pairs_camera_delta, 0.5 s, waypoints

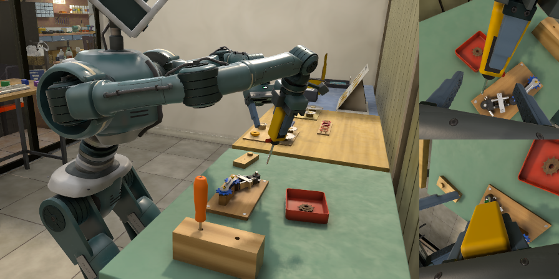R 201 -41 1045, -15 76 64, 31 65 -70, 42. L 184 -52 1101, 20 92 -33, -94 8 -33, 80. Base. Camera 516, 2 -95 -32

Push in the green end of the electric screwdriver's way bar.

R: position x=-94 y=-9 z=-5 rotation rx=-15.2 ry=+0.6 rz=-5.9 grip=-10 | L: position x=-17 y=-49 z=+20 rotation rx=+0.1 ry=+0.0 rz=+0.1 | base forward=+0 left=+0 turn_left=+0.0
